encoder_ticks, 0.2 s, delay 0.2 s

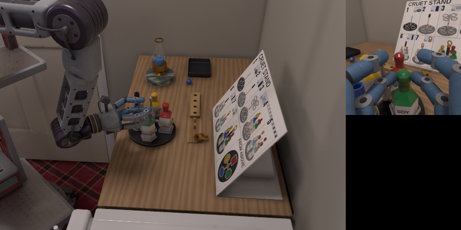R joints -27 81 122 -45 -106 74, 517 378 141, 34 94 -1, 94 -34 1, 37, tips 18 -26 146, 18 26 147, -18 17 150, -18 -17 150. Torso joints 595. Base. Camera 1194 -200 827, -54 56 -62, 72 69 0
1744,2966,3436,1531,843,2887,37,18,-26,146,18,26,147,-18,17,150,-18,-17,150,595,0,0,2048

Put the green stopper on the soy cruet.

1744,2964,3438,1531,843,2885,37,18,-26,146,18,26,147,-18,4,146,-18,-4,146,595,0,0,2048
